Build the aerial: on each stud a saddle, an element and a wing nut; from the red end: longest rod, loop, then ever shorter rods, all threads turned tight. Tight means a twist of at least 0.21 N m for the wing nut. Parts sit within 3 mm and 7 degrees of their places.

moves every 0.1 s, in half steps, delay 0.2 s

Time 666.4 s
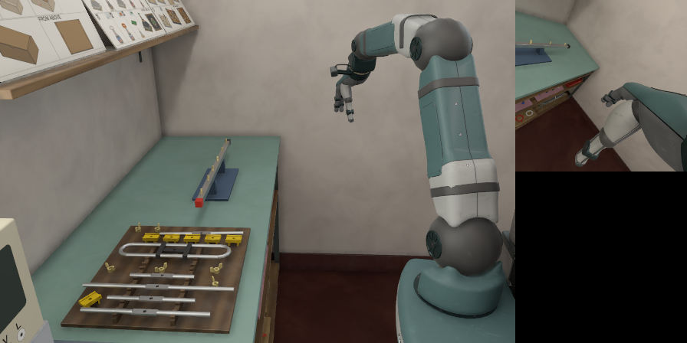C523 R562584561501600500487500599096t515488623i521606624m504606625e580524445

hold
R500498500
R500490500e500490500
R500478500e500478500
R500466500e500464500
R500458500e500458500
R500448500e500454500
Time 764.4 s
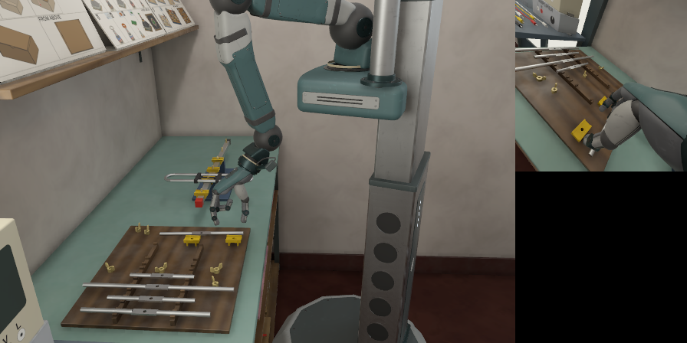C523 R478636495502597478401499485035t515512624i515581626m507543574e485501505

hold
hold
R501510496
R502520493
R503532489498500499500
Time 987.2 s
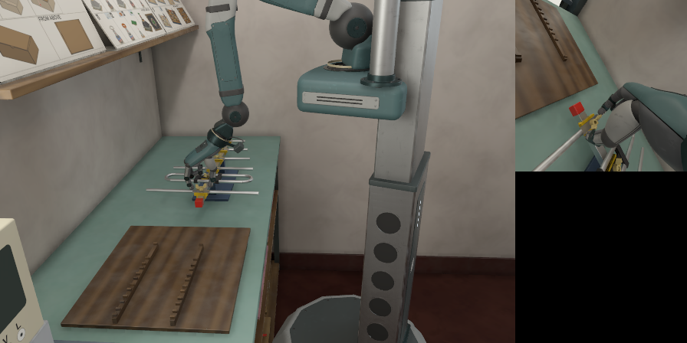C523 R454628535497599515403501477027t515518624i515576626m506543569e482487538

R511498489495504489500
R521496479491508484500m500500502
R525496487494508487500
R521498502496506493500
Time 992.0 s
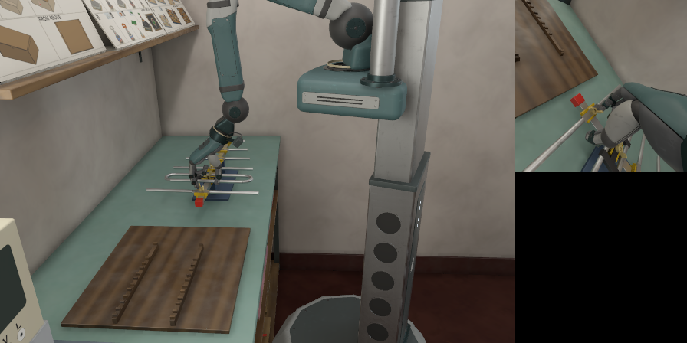C523 R460628540507599510401508489028t515519624i515580626m506543574e483485541

Ri499495500
Ri500494499
Ri500494499
Ri500494499
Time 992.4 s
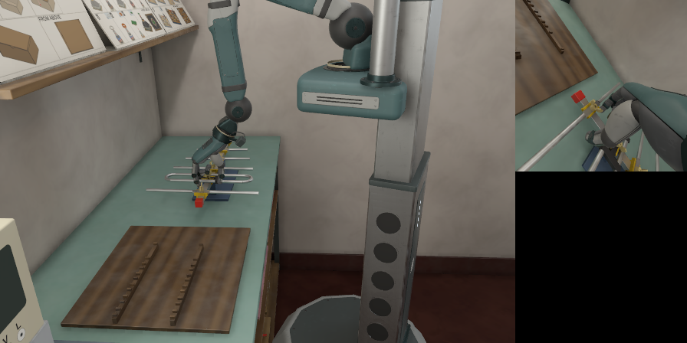C523 R460628540507599510401508489027t515518624i514578626m506543574e483485542

Ri500494499
hold
Ri501494500
hold
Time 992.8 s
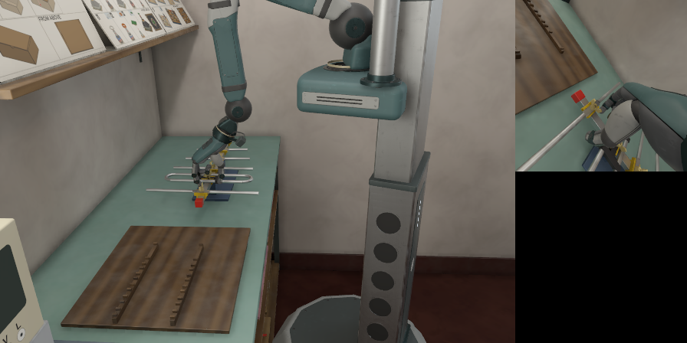C523 R460628540507599510401508489026t515518624i514576625m506543574e483485542

hold
R502500499
R513500501i501496499
R523500500
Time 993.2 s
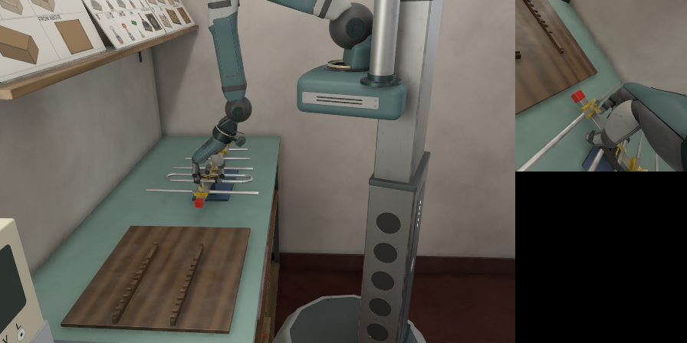C523 R460628540507599510401508489025t515518624i515574626m506543574e483485542

R525500493
R523500485500496500500
R514500477500494500500i500498500
R507500473500492500500
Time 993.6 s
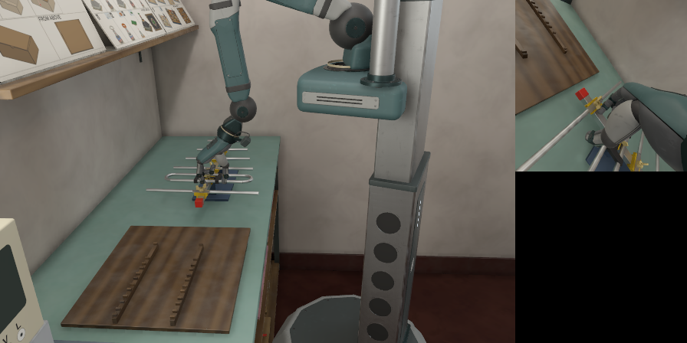C523 R465628539507599510401508487024t515518624i515573625m506543574e483485541

R496502472500492500500i500499500
R487502475500492500500i501500500
R478502479i501502501
R471500487
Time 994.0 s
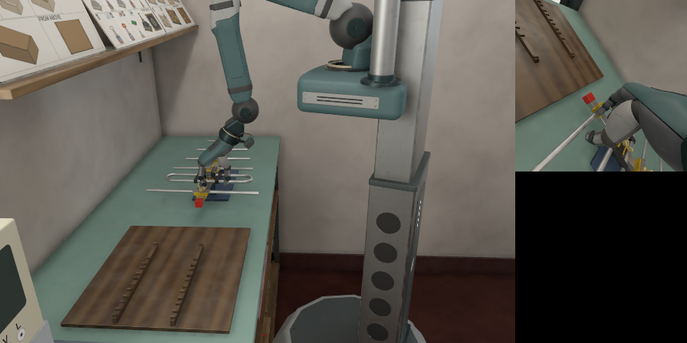C523 R464628534506599510402508482023t515519624i515570625m506543574e483485537

R472500497i500504501
R473500506500502500500i499505500
R477500515500504500500i499505500
R483500521500506500500i499506500
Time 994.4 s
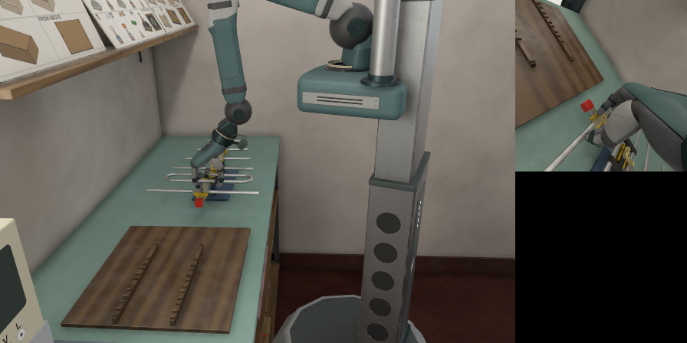C523 R458628534507599510402508483024t515519624i516572625m506543574e483485537

R492500525500506500500
R502500529500508500500i499504500
R511500526i499502500
R519500522500506500500
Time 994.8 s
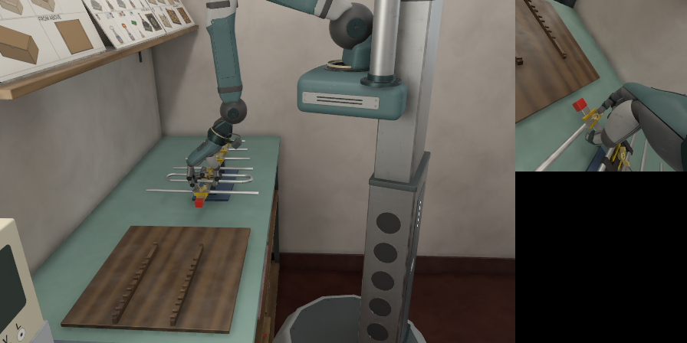C523 R457628537507599510401508487027t515519624i516577625m506543574e483485540

R527500513i499498500
R529500506i499497500
R529502498500498500500i500495500
R524502489500496500500i500494500
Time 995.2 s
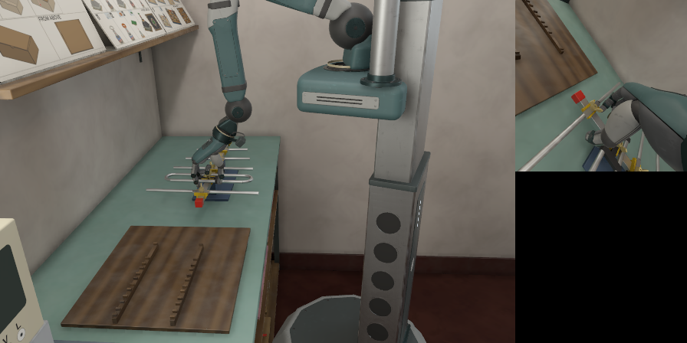C523 R462628540507599510401508489028t515519624i514580626m506543574e483485542

R520500482499494498500i501493500
R512500476499492498500i501492499
R501500473500492500500i502492499
R492500471500492500500i502493499
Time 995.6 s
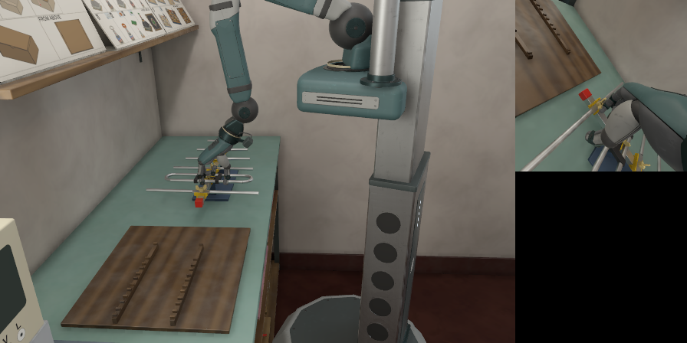C523 R465628537507599510401509485026t515518624i514576625m506543574e483485540

R481500476500494500500i502497500
R474502482500496500500i501500501
R471502492i500503501
R473500501500500500500i500505501
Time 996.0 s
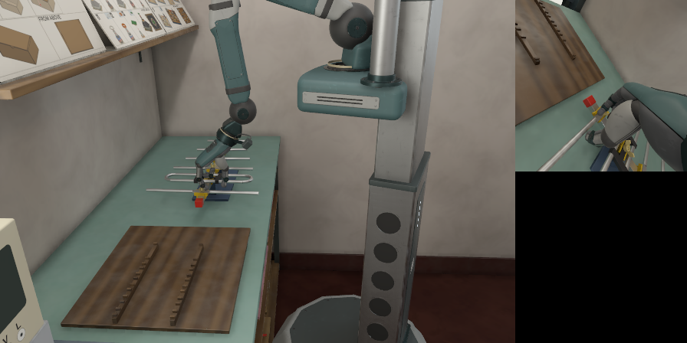C523 R462628533507599510402508482022t515519624i516568624m506543574e483485537

R476500511500504500500i500506501
R482498518500506500500i499507501
R489486511498506499500i499507501
R491472505494512493500i498508500
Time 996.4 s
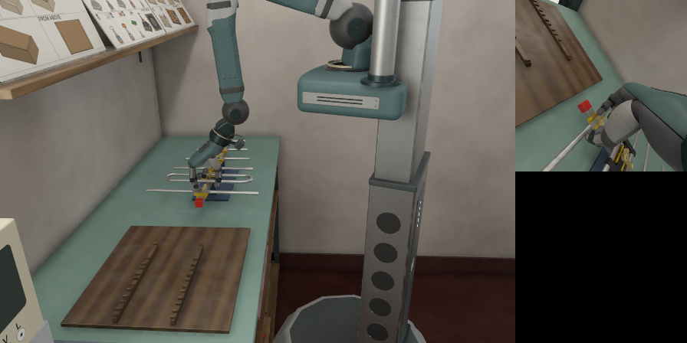C523 R458628535507599510402509484023t515519624i517570625m506543574e483485538

R494474508484532482500
R494484514473558470500
R493496521468580461500i500499500
R494502524469592457500i500497500
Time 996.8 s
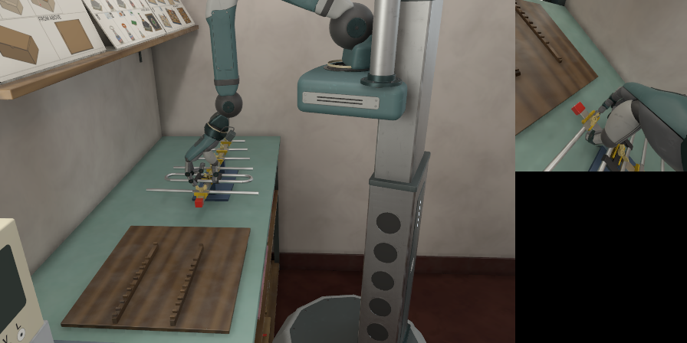C523 R457624535519598496402519504027t515519624i515578625m506543574e486480540

R496504524475596455500
R498504523482592457500
R500502521488578464500
R502502516494560471500
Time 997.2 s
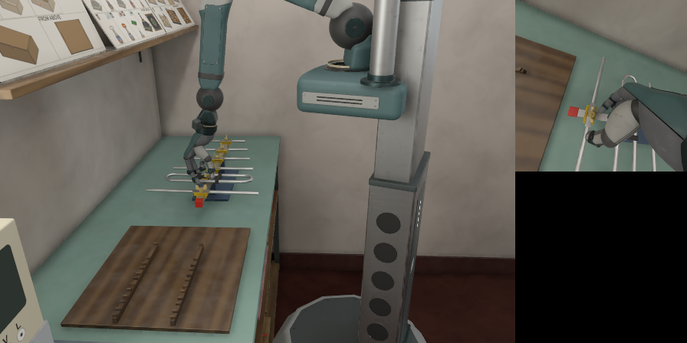C523 R457624538533586460434551555026t515519624i515575625m506543574e485480545

R502502508497534482500
hold
hold
hold
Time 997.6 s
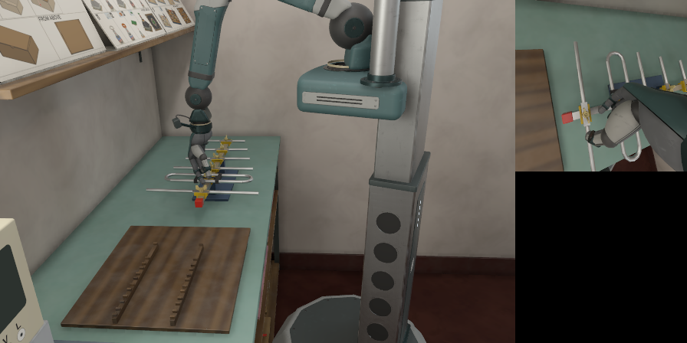C523 R457625540531580448459560568026t515519624i515575625m506543574e485482547

Rt515514500i506487500
Rt517516500i506479496
Rt516513500i504479495
Rt513506498i500480492
Rt511502498i499485493
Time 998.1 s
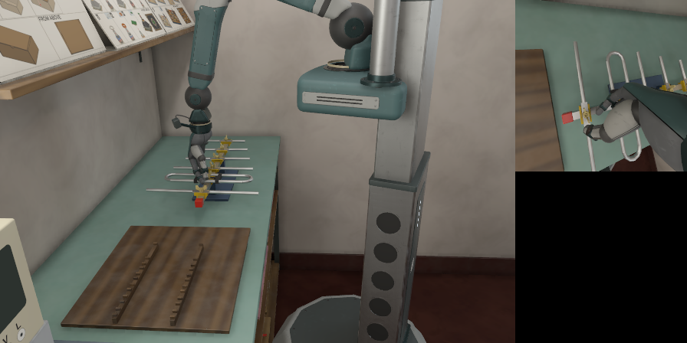C523 R457625540531580449459560568006t529531625i521559624m506543574e485482547

Rt511501498
Ri500496498
hold
hold
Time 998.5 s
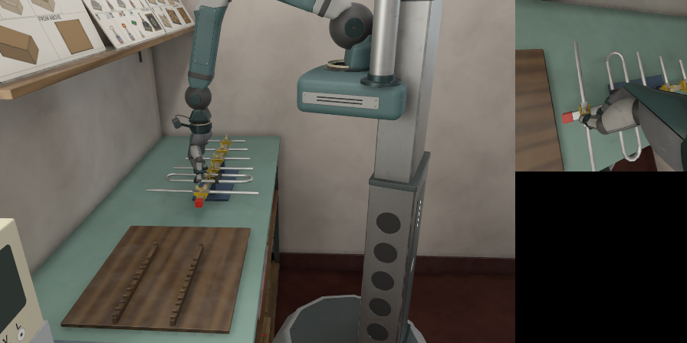C523 R457625540531580449458560568000t544534623i520542616m506543574e485482547

hold
R500510500
R498520499500498500500
R498528499500496500500
R499528498500496500500
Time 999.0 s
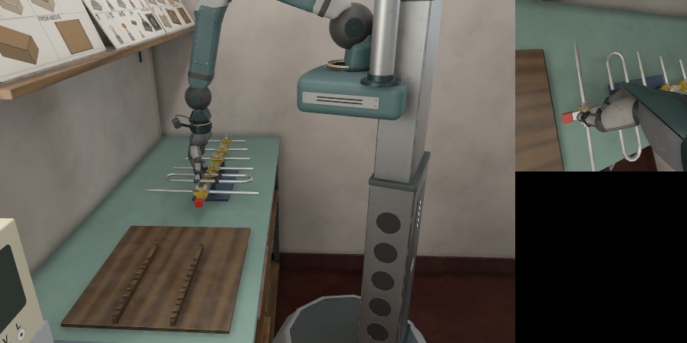C523 R457626540531580449458560568000t546534622i520541616m506543574e484484547

R502524499
R502518499500506500500
R508510498500542500500
R517504493500584500500
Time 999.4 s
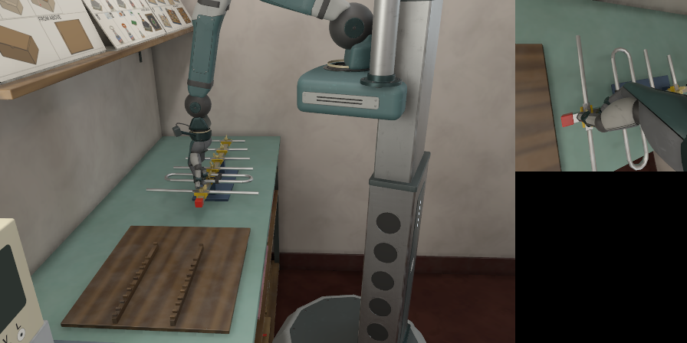C523 R457631539533580449457560567000t546534622i520541616m506543574e482488547

R520500488500606500500t500502499
R518500482500610500500t501504497
R515500479500610500500t501507496
R511500478500610500500t501508496i500499501
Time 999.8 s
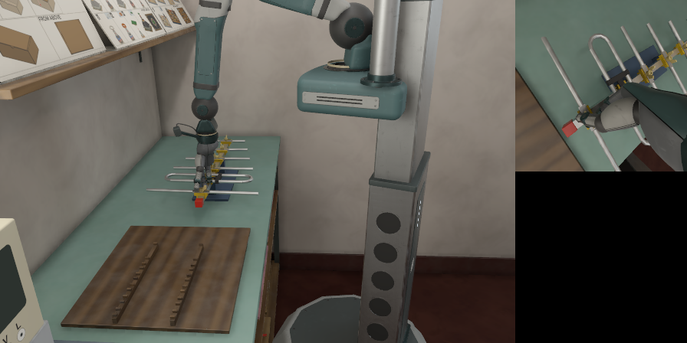C523 R459632537494580440508560579000t546532622i520542616m506543574e482486544

R506500476500610500500t501510496i500498500
R502500477499608498500t501511498i500497500
R496502478499596498500
R493502481500580500500
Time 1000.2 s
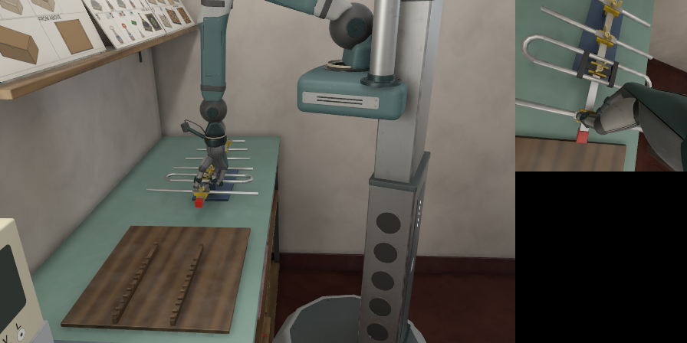C523 R459632534457580458556560556000t548533620i521542617m506543574e483485537

R490502488500560500500t494505501i499499498
R492502494500536500500t494509499i499498496
Rt497513497i499497496
Rt500515495i500494495
